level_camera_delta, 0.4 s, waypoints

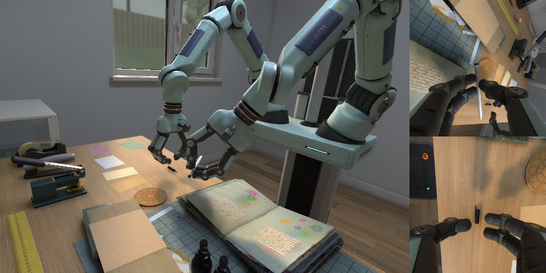R -94 343 766, 0 100 0, -74 0 -67, 23, tips 0 -23 159, 15 22 160, -15 22 160. L -2 261 553, -56 82 12, -80 -57 18, 1, tips 0 12 176, 15 -11 177, -15 -11 178. Camera 382, 2 30 95, 100 -8 0

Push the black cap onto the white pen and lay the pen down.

R501532502500499500499t500500500i500500500m500500500 L500500500500500500499t500476487i500519491m500521490
